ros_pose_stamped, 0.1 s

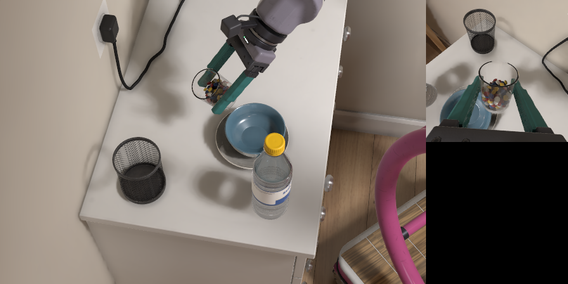R 555 499 973, 11 63 -77, 99 -17 0, 53. Camera -31 845 1933, 45 -26 -86, -56 -83 -4
pose: {position: {x: 0.5546, y: 0.4994, z: 0.9731}, orientation: {x: -0.719, y: -0.605, z: -0.261, w: 0.220}}
gripper: {position: 0.0534}

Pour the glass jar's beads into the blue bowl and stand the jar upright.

pose: {position: {x: 0.5317, y: 0.4676, z: 0.9740}, orientation: {x: -0.739, y: -0.622, z: -0.196, w: 0.167}}
gripper: {position: 0.0434}
